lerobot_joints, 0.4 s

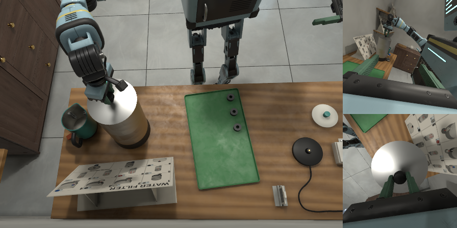R joints 126 65 -107 77 -81 100 -58, 460 -516 378, 0 -1 -100, 93 -36 1, 32. L joints 37 47 -1 123 -49 73 -31, 324 182 468, -7 -99 -9, -99 6 13, 110. Torso joints 515. Base. Camera 869 -331 1148, -37 1 -93, 18 98 -6
{"right_j1.pos": 125.5, "right_j2.pos": 64.9, "right_j3.pos": -107.2, "right_j4.pos": 76.7, "right_j5.pos": -81.5, "right_j6.pos": 100.4, "right_j7.pos": -58.0, "right_grip.pos": 29, "left_j1.pos": 37.4, "left_j2.pos": 46.7, "left_j3.pos": -1.1, "left_j4.pos": 122.6, "left_j5.pos": -48.5, "left_j6.pos": 72.8, "left_j7.pos": -30.6, "left_grip.pos": 100, "t1.pos": 515.2, "forward.pos": 0.0, "left.pos": 0.0, "turn_left.pos": 0.0}

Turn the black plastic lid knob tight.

{"right_j1.pos": 128.5, "right_j2.pos": 64.8, "right_j3.pos": -111.6, "right_j4.pos": 77.1, "right_j5.pos": -79.9, "right_j6.pos": 98.7, "right_j7.pos": -3.1, "right_grip.pos": 0, "left_j1.pos": 38.0, "left_j2.pos": 46.8, "left_j3.pos": -1.1, "left_j4.pos": 122.8, "left_j5.pos": -48.5, "left_j6.pos": 72.6, "left_j7.pos": -30.3, "left_grip.pos": 100, "t1.pos": 513.6, "forward.pos": 0.0, "left.pos": 0.1, "turn_left.pos": 0.0}
